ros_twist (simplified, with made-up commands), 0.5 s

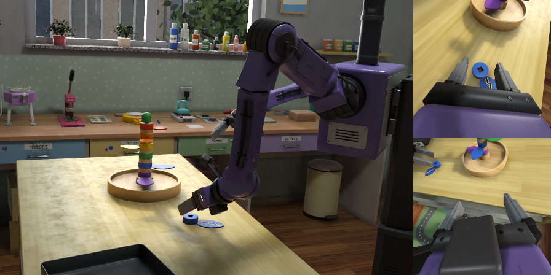R 489 13 139, 29 77 -57, 93 -36 0, 94. L 369 432 47, 77 -29 -58, -35 -94 0, 60. Camera -253 1569 543, 45 -86 -23, -88 -47 6

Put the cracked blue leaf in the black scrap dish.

right_twist: {linear: {x: 0.000, y: 0.000, z: 0.000}, angular: {x: 0.00, y: 0.00, z: 0.00}}
right_gripper: {position: 0.094}
left_twist: {linear: {x: 0.010, y: -0.003, z: -0.043}, angular: {x: -0.01, y: -0.01, z: 0.00}}
left_gripper: {position: 0.060}
